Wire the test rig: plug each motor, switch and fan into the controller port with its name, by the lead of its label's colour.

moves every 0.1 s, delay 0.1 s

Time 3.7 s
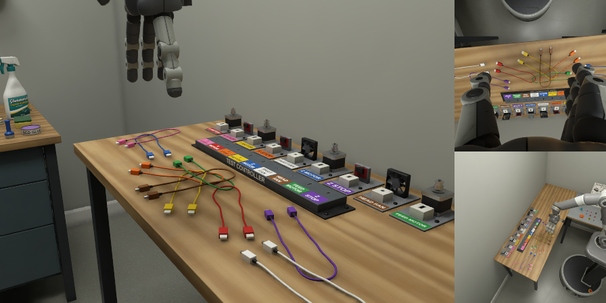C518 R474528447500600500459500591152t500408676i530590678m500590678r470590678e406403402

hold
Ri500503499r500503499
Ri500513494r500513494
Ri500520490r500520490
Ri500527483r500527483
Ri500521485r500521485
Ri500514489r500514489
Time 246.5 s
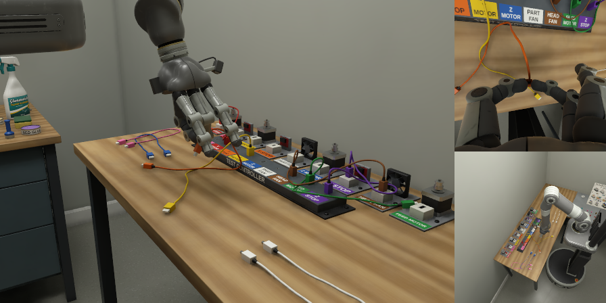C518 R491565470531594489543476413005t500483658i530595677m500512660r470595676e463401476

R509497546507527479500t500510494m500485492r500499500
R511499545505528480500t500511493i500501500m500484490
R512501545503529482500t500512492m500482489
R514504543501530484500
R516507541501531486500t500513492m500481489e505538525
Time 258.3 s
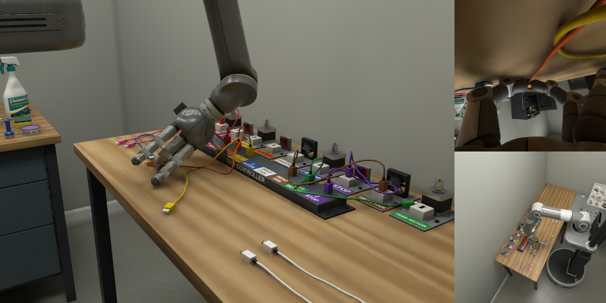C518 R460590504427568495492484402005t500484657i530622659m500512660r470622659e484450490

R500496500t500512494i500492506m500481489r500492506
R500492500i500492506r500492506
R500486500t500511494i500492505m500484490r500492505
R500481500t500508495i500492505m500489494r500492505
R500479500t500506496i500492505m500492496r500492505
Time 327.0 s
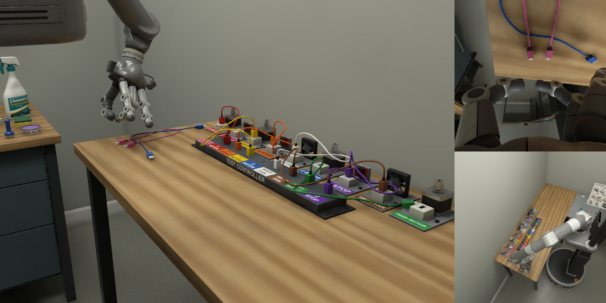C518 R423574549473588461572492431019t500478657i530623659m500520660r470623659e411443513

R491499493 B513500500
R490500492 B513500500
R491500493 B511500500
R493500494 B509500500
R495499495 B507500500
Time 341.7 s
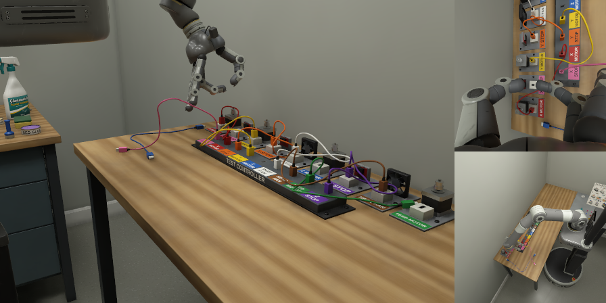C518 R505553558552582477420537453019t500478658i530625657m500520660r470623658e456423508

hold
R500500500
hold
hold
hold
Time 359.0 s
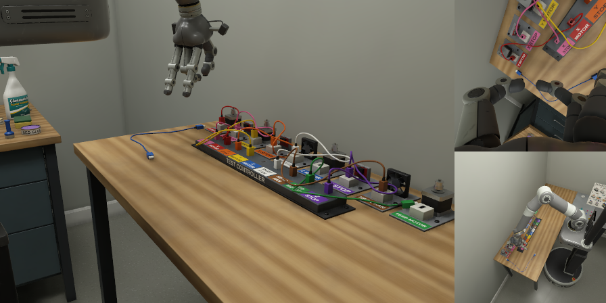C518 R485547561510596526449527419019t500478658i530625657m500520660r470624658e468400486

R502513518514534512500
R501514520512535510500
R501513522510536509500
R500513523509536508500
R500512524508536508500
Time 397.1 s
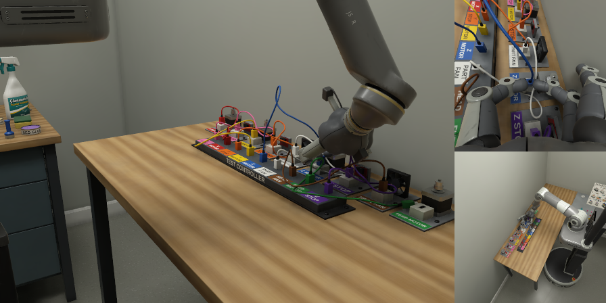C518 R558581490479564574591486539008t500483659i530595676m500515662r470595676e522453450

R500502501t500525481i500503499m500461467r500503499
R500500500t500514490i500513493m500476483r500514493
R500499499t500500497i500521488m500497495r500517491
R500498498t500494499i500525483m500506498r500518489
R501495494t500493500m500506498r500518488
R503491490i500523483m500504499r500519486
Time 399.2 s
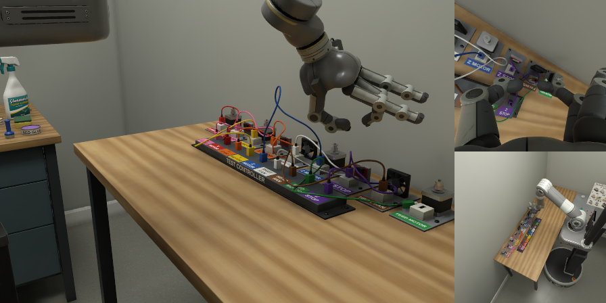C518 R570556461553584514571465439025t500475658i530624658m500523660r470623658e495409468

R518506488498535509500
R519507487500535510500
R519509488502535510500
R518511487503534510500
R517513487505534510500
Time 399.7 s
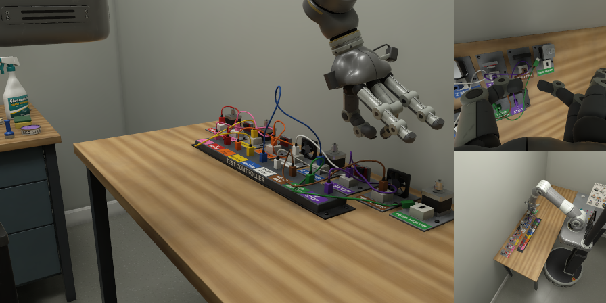C518 R580561453531593480518474405025t500475658i530623659m500523660r470623658e503417466

R516514486506534509500e527529478
R516516485508534508500
R515517485509533507500
R513518487509530505500
R510518489508525503500
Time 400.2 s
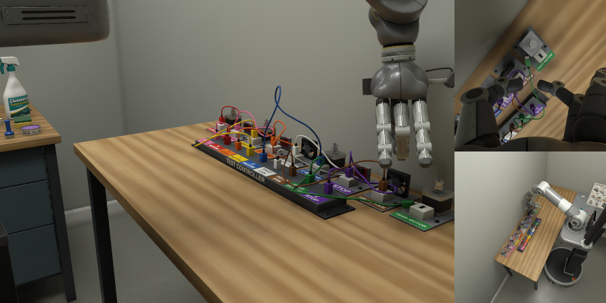C518 R587568446504598482465484408025t500475658i530623659m500523660r470623658e514431456

R507517492507520502500
R505514495505514502500
R503510497503509501500
R501507499502505500500
hold
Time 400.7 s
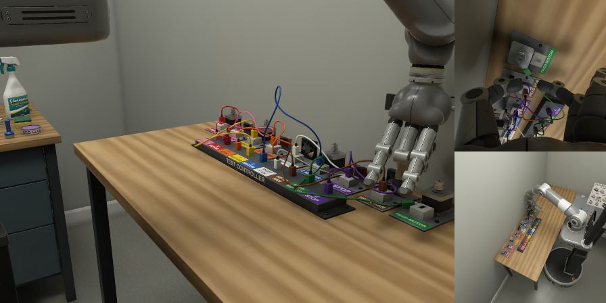C518 R591577443494600493435491425025t500475658i530623659m500523660r470623658e521443448

hold
hold
hold
hold
R500508500499500501500m500499500
R500516501498500501500
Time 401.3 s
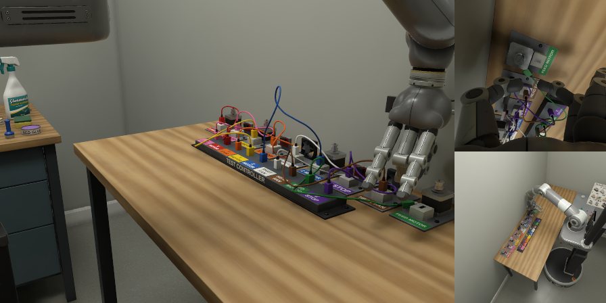C518 R591578443494600493435491425025t500475658i530623659m500523660r470623658e521444448

R500521501
R500520501499500501500
R499518499
R500514500
R500509500
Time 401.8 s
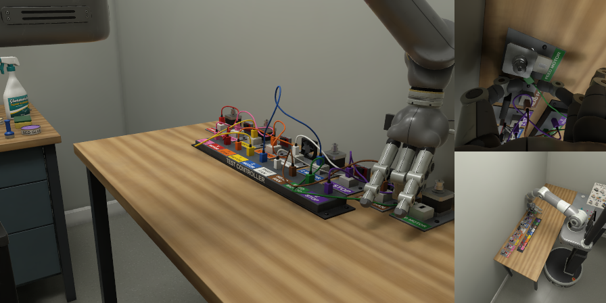C518 R591587443492599491435488425024t500475658i530623659m500522660r470623658e522453449

R500505500
R500502500
hold
Rt500504500i500502498m500496500r500501499
Rt500505500m500495500
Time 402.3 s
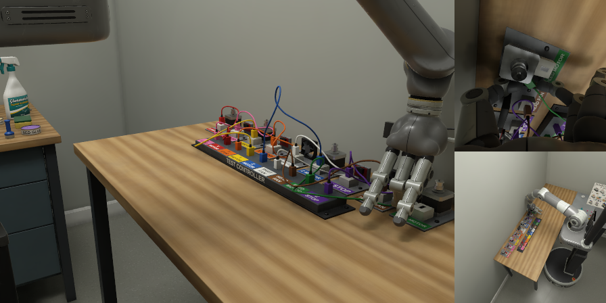C518 R591590443492599491435488425024t500475658i530623659m500522660r470623658e523455449

Rm500495500
Rt500504500m500495500r500502498
Rt500499500m500499500
Rt500502498i500501499m500493496r500501499
Rt500507495i500497502m500487492r500497502
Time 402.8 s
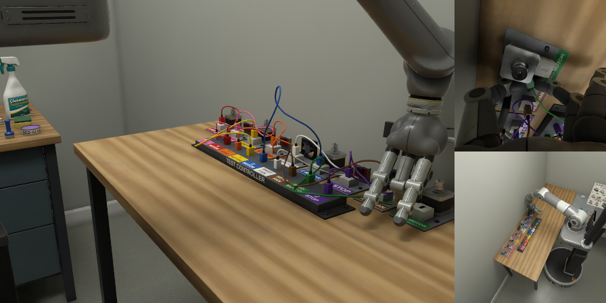C518 R591590443492599491435488425015t500479658i530622659m500518661r470622660e523455449

Rt500510494i500493505m500483490r500494505
Ri500492506m500486492r500493506
R500498500t500511495i500495504m500486493r500494504
R500494500i500498501r500495503
R500488500t500511495m500485493r500495503
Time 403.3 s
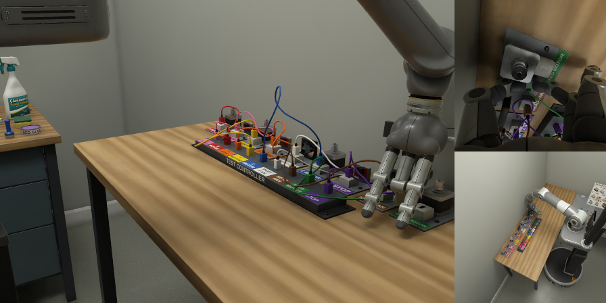C518 R591590443492599491435488425009t500481657i530609670m500513658r470612667e523455449

R499483500t500511494i500499500m500483492r500493504
R499477500t500511494i500495503r500492504
R500474500t500512494i500493504r500493504
R500483500i500493504r500494503
R500494500m500483490r500494503
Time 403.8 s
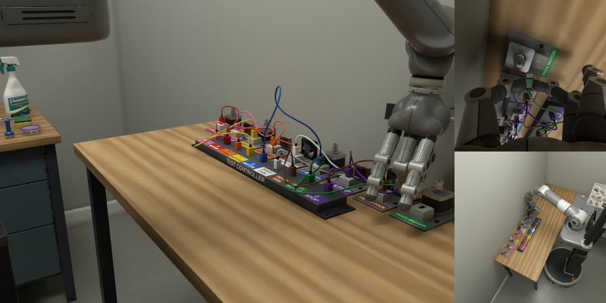C518 R591579443493599491435489425009t500481658i530605672m500513659r470602673e521446450

Rt500509495i500496502m500487493
Rt500505497i500496502m500492497r500496502
Rr500497501
hold
Ri500498500m500492496
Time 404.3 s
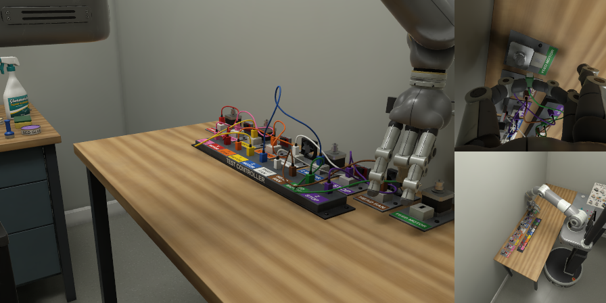C518 R591578443492599491435488425008t500482658i530598675m500513660r470595676e521445450

hold
Ri500498500
hold
R499499499500501500500
R494495494500504500500e499490495
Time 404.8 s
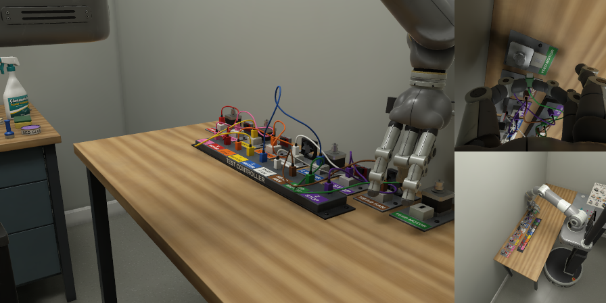C518 R591578443492599491435488425008t500482658i530595676m500513661r470594677e521445450

R487490486500508500500
R476491475500511500500
R467496467500514500500
R462503464499515501500
R460508463499515501500m500491495r500501500
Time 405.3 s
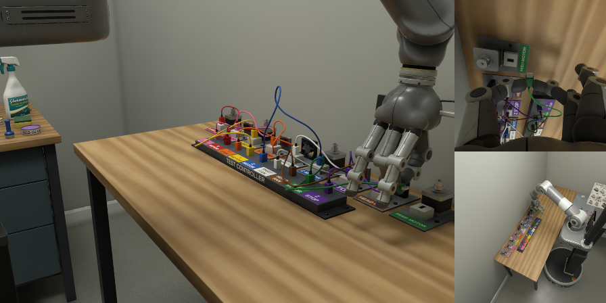C518 R579575431491599493421489439008t500482658i530595676m500513661r470594677e519435446

R459514464500514501500
R460517466500513501500t500507497m500490495e501494480
R463520470499512501500e503500480
R468520475499510501500e504504482
R475517482500508501500e503505487
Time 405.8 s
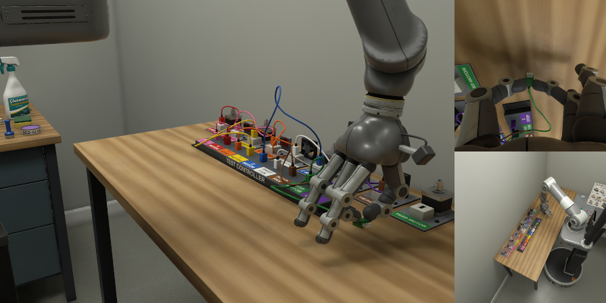C518 R558584412488599495409487461008t500482658i530595676m500514661r470595676e519430436

R483513487500506501500e503507490
R489509492500504501500
R494505496500502500500
R497503498500501500500
hold
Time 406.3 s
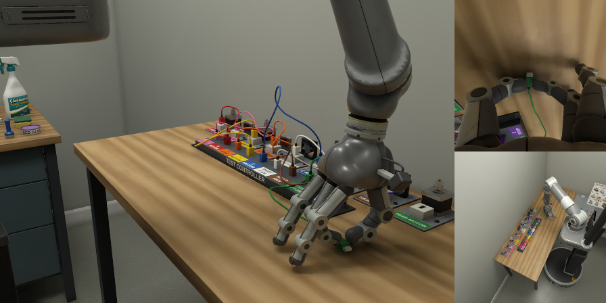C518 R551590407487599496406487469008t500482658i530595676m500514661r470595676e521433431

Rm500488493
Rt500508496m500486492
Rt500509495m500484490
Rt500510494m500482489
Rt500512494m500481488
Rt500512493m500480487
Rt500509495m500484490
Rt500503498m500494497
Rt500499500m500501500
Rt500497500m500502500
Rt500496500m500504500
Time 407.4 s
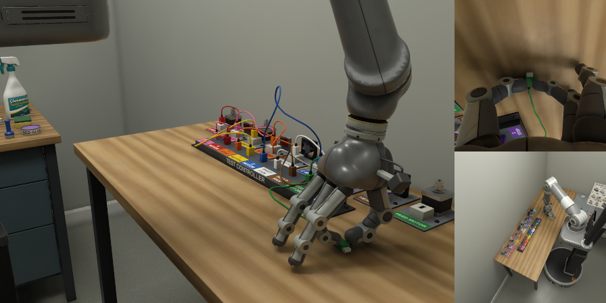C518 R551590407487599496406487469008t500482658i530595676m500514661r470595676e521433430

Rt500495500m500505500
Rt500497500i500514493m500505500r500514492
Ri500520489m500503499r500522487
Rr500523485
Ri500515490r500515489
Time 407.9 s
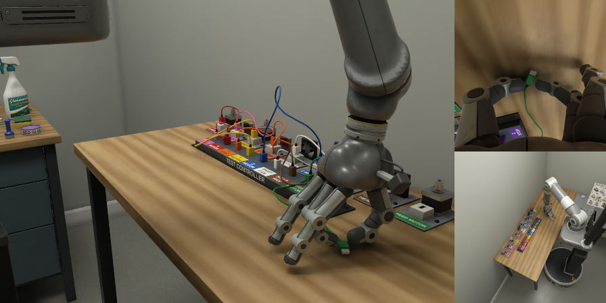C518 R551590407487599496406486469019t500478658i530606670m500520661r470607670e521433430

R500499500i500512491r500509493
R500496500r500505496
R500491500r500503497
R500484500i500502498
R500477500
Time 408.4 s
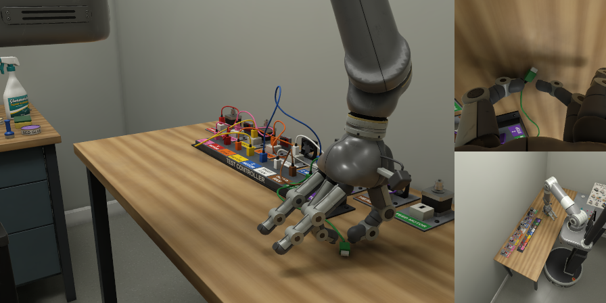C518 R551588407487599496406486469020t500477658i530623658m500520660r470623658e520431431

R500470500
R500466500i500503498
R500466501
R500471500i500502498
R500481500i500501499
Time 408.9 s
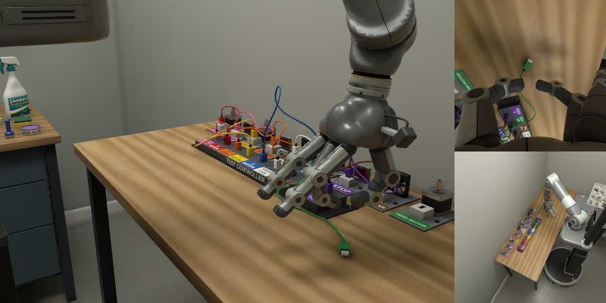C518 R551572407488599496406487469020t500477658i530624658m500520660r470624657e514419433

R500489500
hold
hold
hold
R500500501
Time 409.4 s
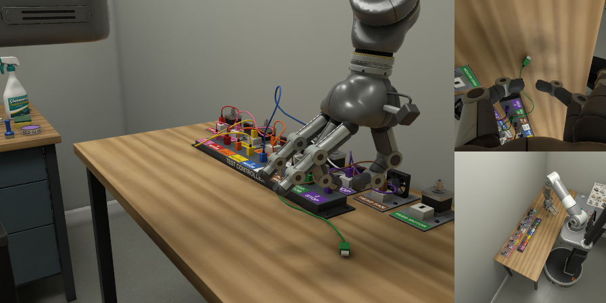C518 R551566407487599496406486469020t500477658i530625657m500520660r470624657e512415434

B501500498
R500500502 B501500495
R500500503 B501500493
R500500504500499500500 B501500490
R499500505500498500500 B501500488
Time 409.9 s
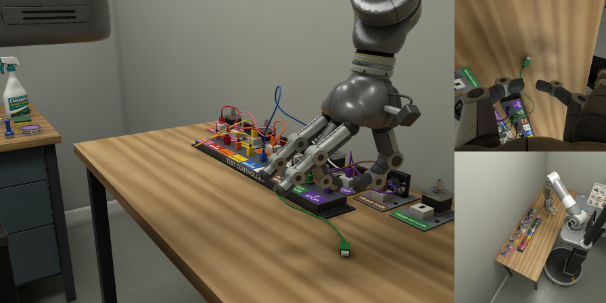C518 R551566406487599496406486470020t500477658i530625657m500520660r470624657e512415434

R499500507500498500500 B501500486
R500500509500498500500 B501500485
R500500511500498500500 B502500483
R499500513500497500500 B502500481
R499500515500497500500e498498506 B502500480
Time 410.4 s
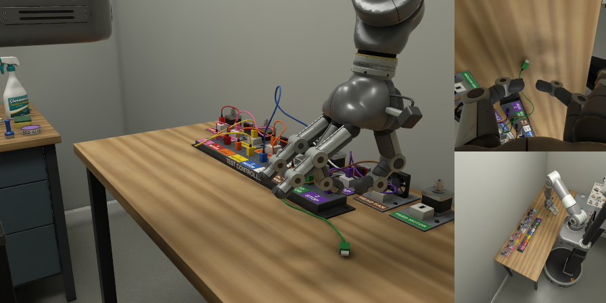C518 R551566404487599496405486472020t500477658i530625657m500520660r470624657e513414432

R500500516500496500500e498498507 B502500479
R500499516500496500500e498498509 B502500478
R500500518500496500500e498498510 B502500477
R500500519500496500500 B502500477
R500500520500495500500 B503500477
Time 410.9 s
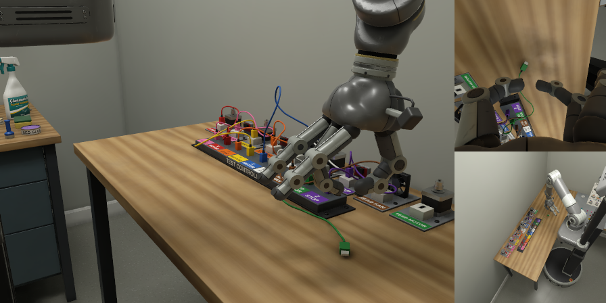C518 R551566402487599496405486473020t500477658i530625657m500520660r470624657e514413429

R500500520500495500500 B503500477
R500500520500496500500 B502500477
R500500519500496500500 B502500477
R500499519500496500500 B502500478
R501500519500496500500 B502500480
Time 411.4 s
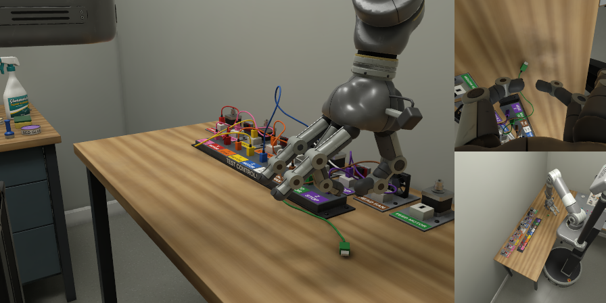C518 R551566402487599496405486473020t500477658i530625657m500520660r470624657e516412428

R501500519500495500500 B502500481
R500500518500496500500 B502500482
R500500516500496500500 B502500484
R500500515500496501500 B501500486
R500500514500497500500 B501500488
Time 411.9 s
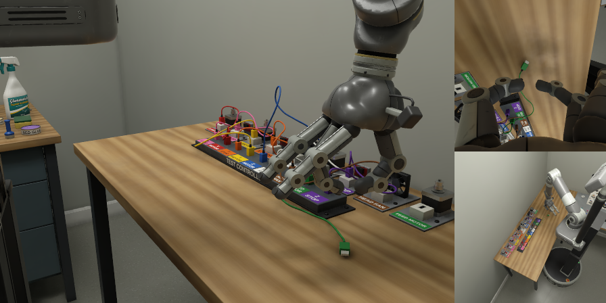C518 R551566403487599496405486472020t500477658i530625657m500520660r470624657e517411428

R500500513500498500500 B501500490
R500500511500498500500 B501500492
R501500509500498500500 B501500494
R501500507500498500500
R501500506
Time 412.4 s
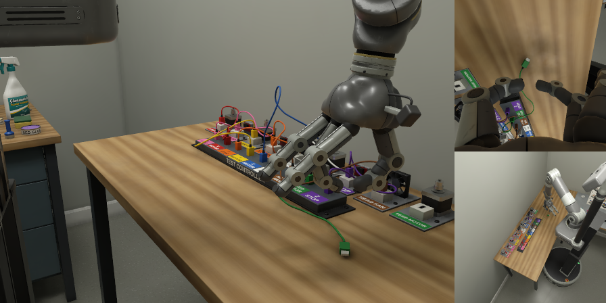C518 R551566405487599496405486471020t500477658i530625657m500520660r470624657e517411430

R500500505500499500500e500499498
Re500498496
R500500501
hold
hold
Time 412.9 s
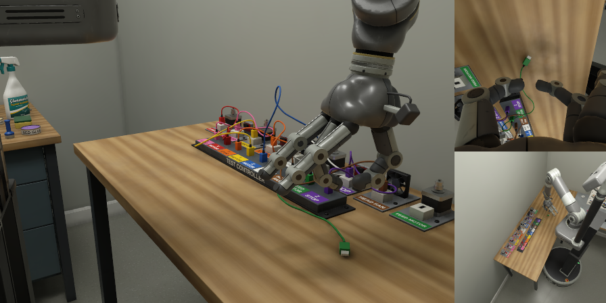C518 R551566407487599495406486469020t500477658i530625657m500520660r470624657e517411430

hold
hold
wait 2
R500499500e497501501
Re496502501
Re495502501
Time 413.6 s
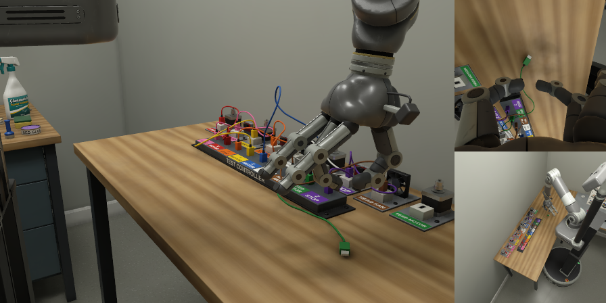C518 R551566407487599495406486469020t500477658i530625657m500520660r470624657e517411430

Re494503501
Re492504501
Re491505502
Re490505502
Re490506502
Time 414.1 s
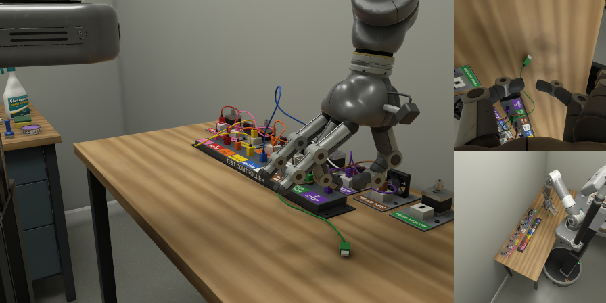C518 R551566407487599495406486469020t500477658i530625657m500520660r470624657e512414430

R500499500e489507502
Re488507502
Re488508501
Re488509501
Re488509501
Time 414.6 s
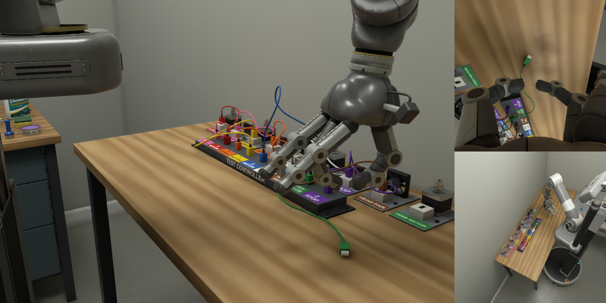C518 R551566407487599495406486469020t500477658i530625657m500520660r470624657e507417431

R500500500e489509501
Re489509501
Re489510501
Re489510501
Re489510500
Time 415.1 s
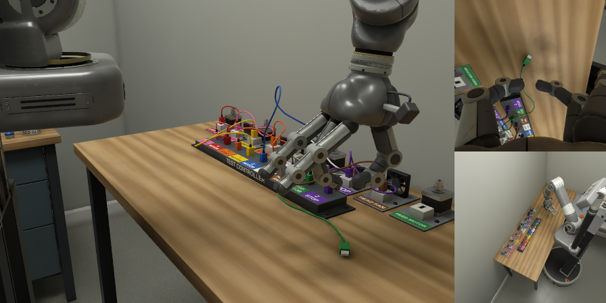C518 R551566407487599495406486469020t500477658i530625657m500520660r470624657e500422431

R500501500e490510500
Re492509500
Re494507500
Re496505500
hold
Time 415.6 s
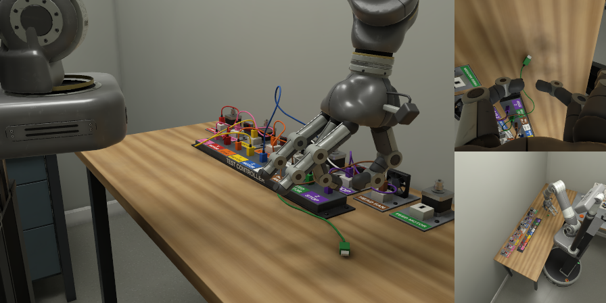C518 R551566407487599495406486469020t500477658i530625657m500520660r470624657e495426431

Re498503500
hold
hold
hold
hold
